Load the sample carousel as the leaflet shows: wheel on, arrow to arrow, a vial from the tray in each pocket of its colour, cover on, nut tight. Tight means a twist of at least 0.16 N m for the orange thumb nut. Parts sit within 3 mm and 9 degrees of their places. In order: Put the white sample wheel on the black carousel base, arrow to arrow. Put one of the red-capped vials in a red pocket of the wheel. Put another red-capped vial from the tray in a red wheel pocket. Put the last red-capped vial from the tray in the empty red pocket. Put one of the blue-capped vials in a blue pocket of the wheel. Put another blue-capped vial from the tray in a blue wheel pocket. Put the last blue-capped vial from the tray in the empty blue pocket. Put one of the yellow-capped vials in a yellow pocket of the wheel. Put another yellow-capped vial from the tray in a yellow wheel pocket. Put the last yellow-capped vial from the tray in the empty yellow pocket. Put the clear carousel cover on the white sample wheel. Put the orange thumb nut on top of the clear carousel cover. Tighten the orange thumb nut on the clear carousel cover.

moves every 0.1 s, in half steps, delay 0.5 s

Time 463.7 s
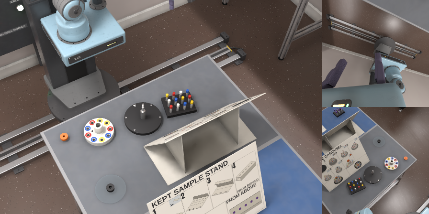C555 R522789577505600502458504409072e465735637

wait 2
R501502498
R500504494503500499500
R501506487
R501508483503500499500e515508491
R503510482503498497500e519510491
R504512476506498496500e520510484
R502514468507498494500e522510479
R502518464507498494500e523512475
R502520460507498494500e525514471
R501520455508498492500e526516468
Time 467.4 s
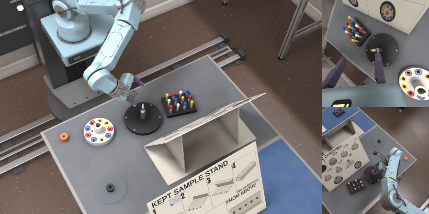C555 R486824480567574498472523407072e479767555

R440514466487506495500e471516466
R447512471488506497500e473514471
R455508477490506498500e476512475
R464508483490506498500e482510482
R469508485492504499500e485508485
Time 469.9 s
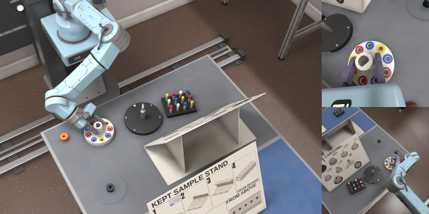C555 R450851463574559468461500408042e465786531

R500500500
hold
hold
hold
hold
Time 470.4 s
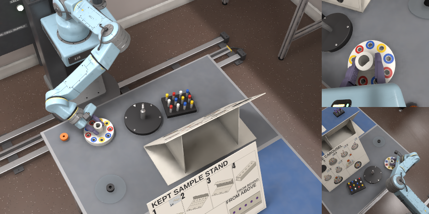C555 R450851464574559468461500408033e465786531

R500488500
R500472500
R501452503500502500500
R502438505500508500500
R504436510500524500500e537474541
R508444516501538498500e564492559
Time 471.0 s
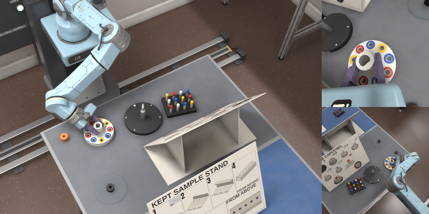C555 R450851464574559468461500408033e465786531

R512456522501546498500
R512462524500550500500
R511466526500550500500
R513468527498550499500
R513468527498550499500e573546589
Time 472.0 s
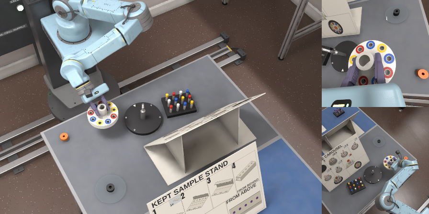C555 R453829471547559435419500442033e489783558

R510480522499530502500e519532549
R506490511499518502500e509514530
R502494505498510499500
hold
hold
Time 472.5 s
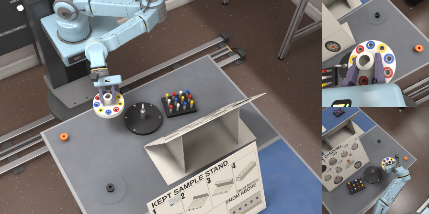C555 R457821480512560421401500485033e504794582

R500500500
hold
hold
hold
R513498501
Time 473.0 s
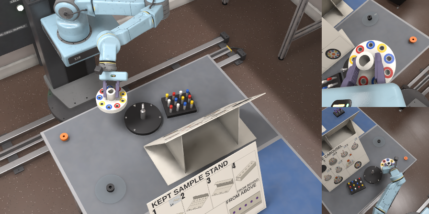C555 R459818483499559419400500502033e506799590

R530498502
R555500503
R574500505
R583498504
R584500502e507524531
R576506504e505528524
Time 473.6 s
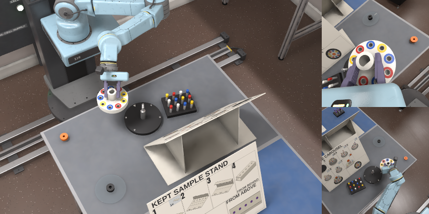C555 R461818483499559419400500502033e507799590

R566514504e504528521
R540528502e504536512
R517542501
R502546501
R499542502
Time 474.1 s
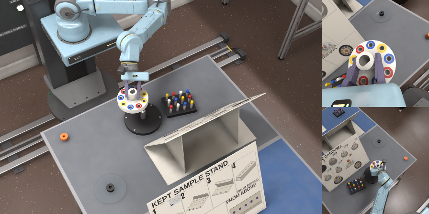C555 R481819484498559419400500502033e509804599

R500534500
R501528498
R501526498
R500530500
R500540500e497538501
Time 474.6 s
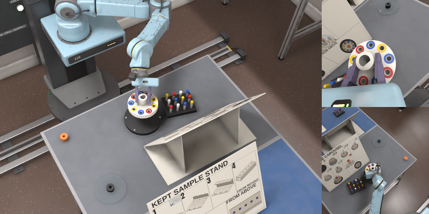C555 R489829484499559419400500502033e509814602

R502546501e497544503
R502542501e496538500
R502532501
R502524501
R502516501
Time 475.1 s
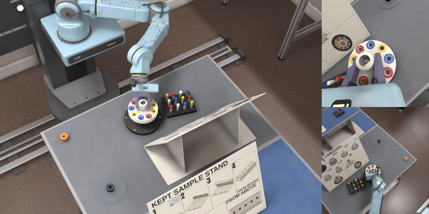C555 R489838484499559419400500502033e509821603

hold
R502502501
hold
hold
R502504501500500500515
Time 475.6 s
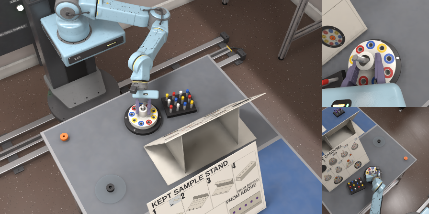C555 R489847484498559419400500502033e508830603

hold
hold
hold
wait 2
R500494500
R496480500
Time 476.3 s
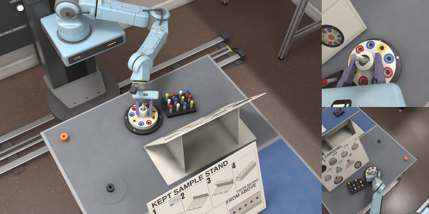C555 R489848484498559419400500502047e508831603

R494452500
R496422500e506438492
R512414503500490500468e504428495
R534426506500474500500
R551450508500460500500
R561482510502450501500e499462497
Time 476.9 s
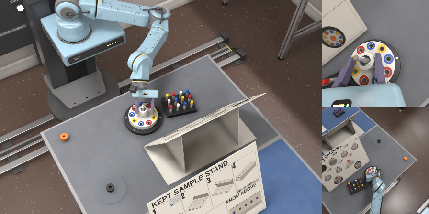C555 R489845484498559419400500502048e508829603

R567504511502446501500e499478493
R569514511500446500500e498484488
R566520512501446498500e498490480
R564524514503446499500e497490475
R560528512502448501500e496494468
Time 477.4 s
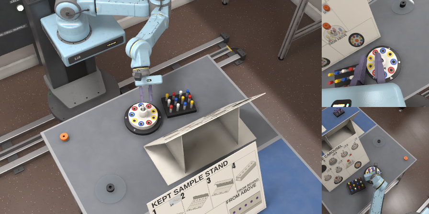C555 R497827485516559421402500479016e509812603

R556528510500452500500e495494465
R542528509500466500500
R522524505502482501500
R507520503502492501500
R502512501
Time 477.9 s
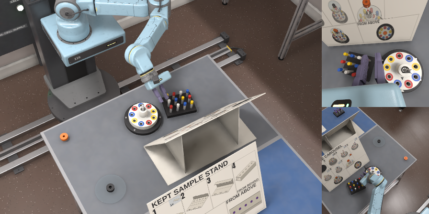C555 R515831489553560440425500434016e509808599

R500504500
hold
hold
hold
hold
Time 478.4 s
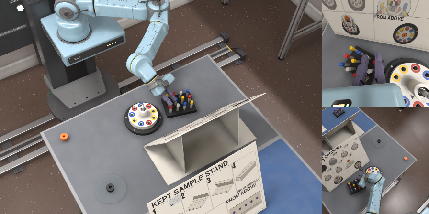C555 R522838490564560453441500419016e508808594

hold
R499512502
R498526504500502500500
R500534504e502530505
R502534505500502500500
R500526504
R501516503
R502510501
R502504501
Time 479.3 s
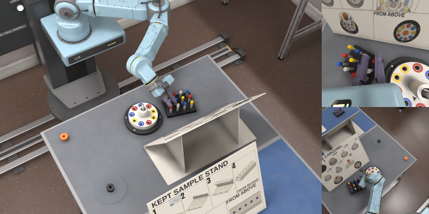C555 R522841491564560452440500420016e508810594

hold
R500500500500500500484
hold
hold
R500502500
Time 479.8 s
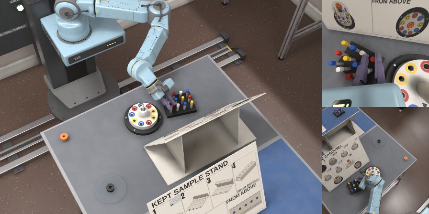C555 R523847491564560452440500420016e509815595

hold
hold
hold
hold
R500490500
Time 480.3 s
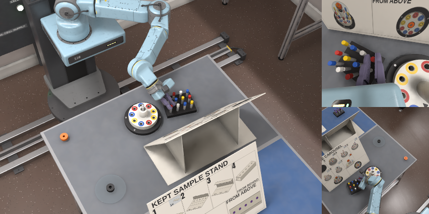C555 R523847492564560452440500420011e509815595

R498474499
R497450501e499468502
R493436501500502500500e498460504
R473438502500508500500e498458506
R450454505500516500500e498466510
R429478509500522500500e500484515
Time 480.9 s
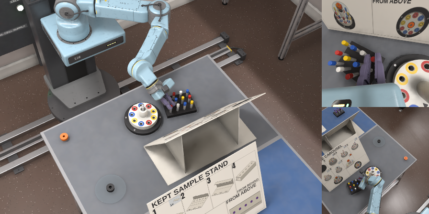C555 R523846492564560452440500420010e509814595

R418496509500524500500e501494513
R425510508500522500500e501510507
R443518507500518500500e502518505
R466520503500512500500
R487516501
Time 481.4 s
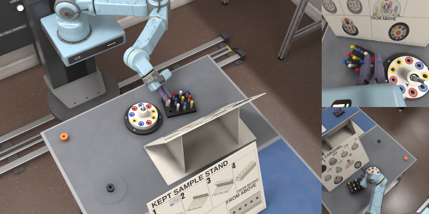C555 R516832492560560448435500424010e508804597

R496512500
hold
hold
R501500498
hold
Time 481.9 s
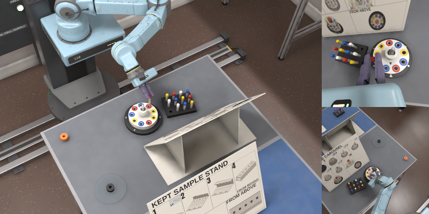C555 R499834494551560438422500437010e509806599

hold
hold
R502512501
R502522501
R502528501
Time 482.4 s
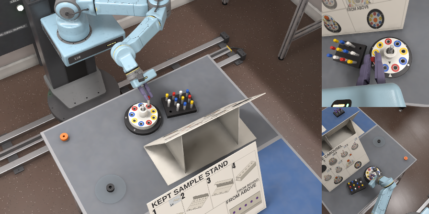C555 R499835494550560438422500437010e509807599

R500530500
R500526500
R500516500
R500508500
hold
hold
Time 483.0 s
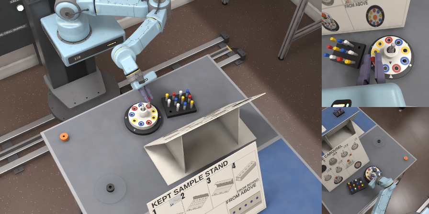C555 R499839494550560438422500437010e509810599

R500504500502500501514
R500504500502500501506e503510499
Re500512500
hold
R500492500
R499480497
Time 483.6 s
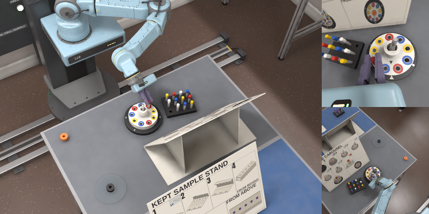C555 R499843494550560438422500437010e509813599

R509476499
R528474505500496500500
R553476513500490500500
R575482518500488500500e502496527
R590486522498486499500e502504531
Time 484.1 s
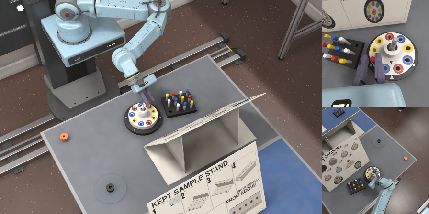C555 R499843494550560438422500437016e509813599

R592492523498484499500e502506531
R593500521500484500500e502508527
R595504522500484500500e500508520
R582510521500486500500e501516513
R570512518500488500500e501514509
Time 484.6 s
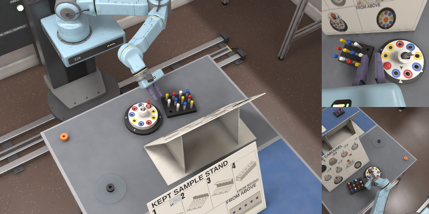C555 R510837496554560441426500433016e509809603

R547514511500492500500e500510504
R524518506500496500500e500516504
R506512500e503512499
hold
R500502500
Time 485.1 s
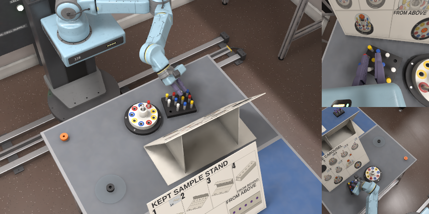C555 R535837503562560449436500423016e510812609

hold
hold
hold
R502508501
R501518503
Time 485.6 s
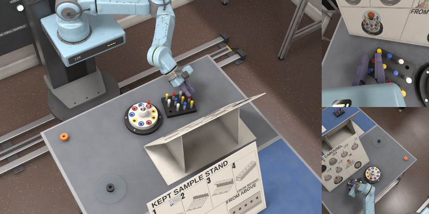C555 R542840504563560452439500420016e510814610

R501524503
R503526503
R503520503
R501512503
R500506500
hold
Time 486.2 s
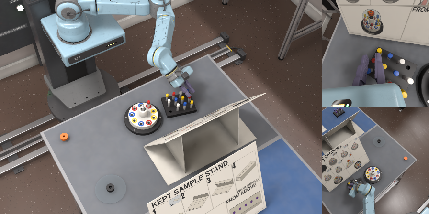C555 R542842504564560452439500420016e510816610

R500500500
R500500500500500500484
hold
hold
hold
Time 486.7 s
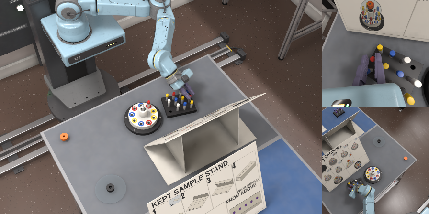C555 R542847505564560452439500420016e510818611

hold
hold
hold
hold
R500486500e500498500
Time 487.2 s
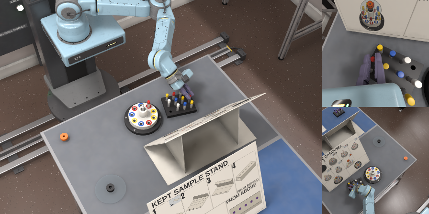C555 R542847505564560452439500420010e510818611

R500468500
R497444501
R492424499e499442497
R470420494500504500500e497440497
R445428486500510500500e496448494
R423448481500512500500e496458490
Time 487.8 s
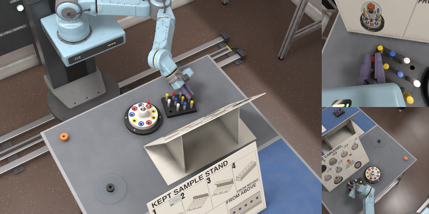C555 R542845505563560452439500420010e510818611

R410470478502514501500e495462485
R402484476500518500500e495472481
R402492476500518500500e497482477
R402506476500518500500e497490471
R403516477500516500500e498496469
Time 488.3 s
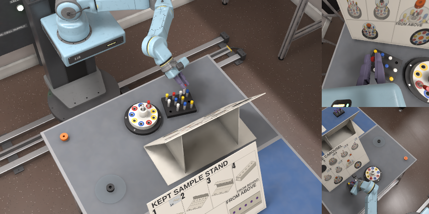C555 R534826503561560449436500423010e509804610

R405528478500516500500e498508462
R412536478502516501500e499514461
R423538481502514501500e500520463
R439534485500512500500e499522467
R463530491
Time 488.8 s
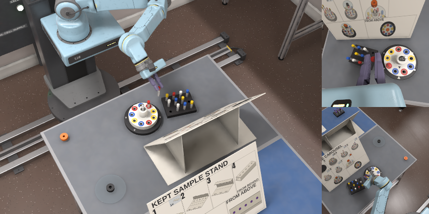C555 R506824496553560440424500434010e508798604

R486522496
R496512500
R498506499
hold
hold
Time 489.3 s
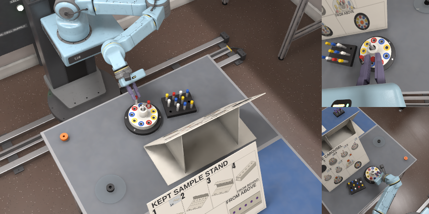C555 R485833491544560434417500445010e508801594

hold
R500512500
R500522500
R500530500
R500530500
R500526500
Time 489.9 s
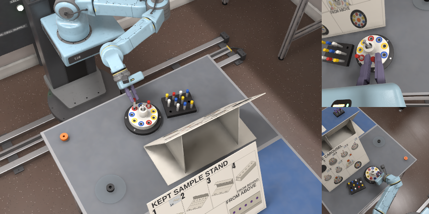C555 R484835491544560434417500445010e507803592

R500516500
R500508500
hold
hold
R500502500499500502514
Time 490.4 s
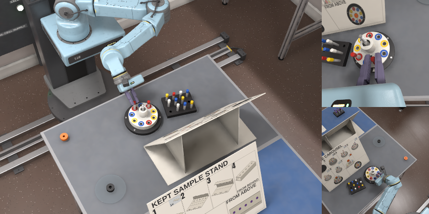C555 R484841491544560434417500445010e508808592

R500502500499500502506
hold
hold
R500494500e500504500
R498482499
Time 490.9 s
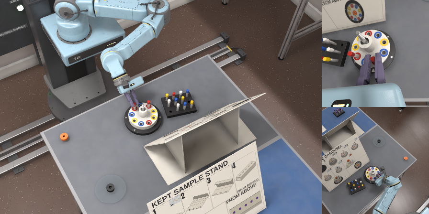C555 R484843491544560433417500445010e508809592

R507474503500498500500
R527472509502492501500
R552478520502484501500
R575484529502476501500e502482531
R588488534502472501500e502486536
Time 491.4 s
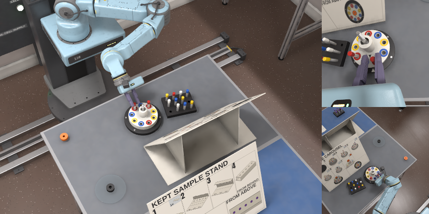C555 R484843491544560433417500445016e508810592

R592492534502470501500e501486533
R589498535502470501500e501492529
R588504534501470503500e502498527
R582510532501472503500e501502518
R567514526502478501500e502504516
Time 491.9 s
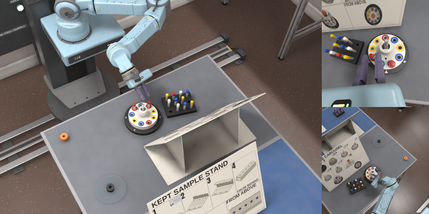C555 R497836496553561441426500433016e508804597

R546516519500486500500e502510512
R522516509500492500500e502514505
R507514503
hold
R500502500
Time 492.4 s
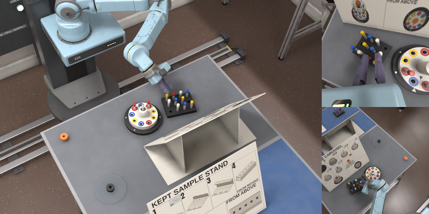C555 R521837505565563458446500416016e509802605

R500502500
hold
hold
hold
R500508500
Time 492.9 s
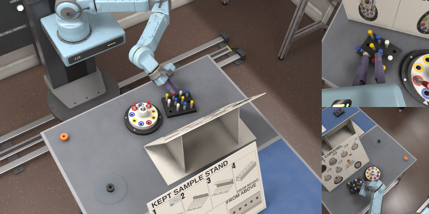C555 R526840507567563462450500413016e509805606

R501518503
R501524503
R501524503
R501518503
R501512503
R501506503
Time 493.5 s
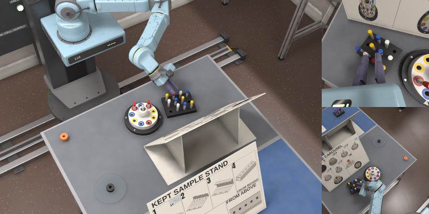C555 R526841507567563462450500413016e509806606

hold
hold
R500500500500500500484
hold
hold
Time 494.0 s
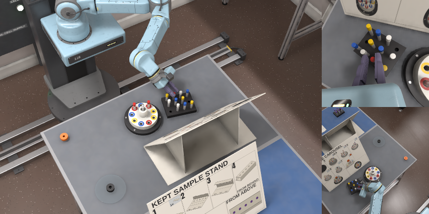C555 R526847508567563461450500413016e509809607

hold
hold
hold
hold
hold
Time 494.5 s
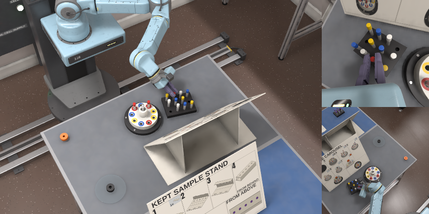C555 R526847508567563461450500413011e509809607

R500486500
R498466499e498478499
R495440496500498500500e496460494
R490424487500496500500e492442482
R473426465500490500500
R457440441500484500500
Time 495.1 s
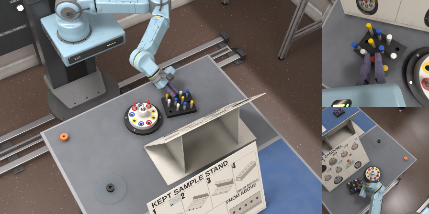C555 R526847508567563461450500413010e509809607

R445462425500480500500
R440480421500478500500e459450379
R439502418502476501500e454472372
R439520418502476501500e448486374
R447532430500480500500e451500393
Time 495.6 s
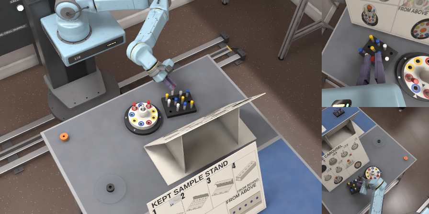C555 R523831505569563464454500411010e508796602

R456536445498484499500e459510416
R476530468500490500500
R490524487
R499514497
R498508499
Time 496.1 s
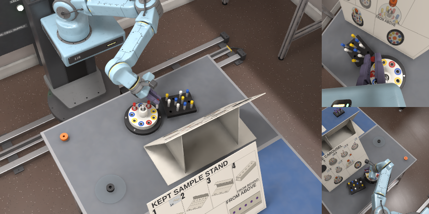C555 R507828483575563480474500404010e496785569

R498502499
hold
hold
hold
hold
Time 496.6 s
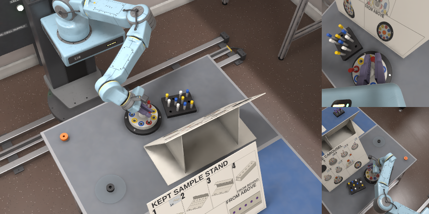C555 R501835475576563486482500402010e490787557

R502510501
R502522501
R502530501
R499530502
R500522500
R500516500
hold
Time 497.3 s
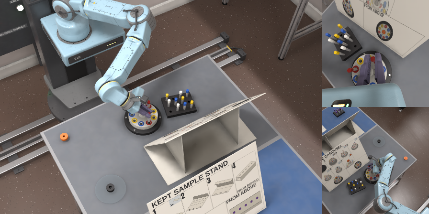C555 R501836475576563486481500402010e490788557

R500502500
hold
hold
R500500500500500500514
R500500500500500500506
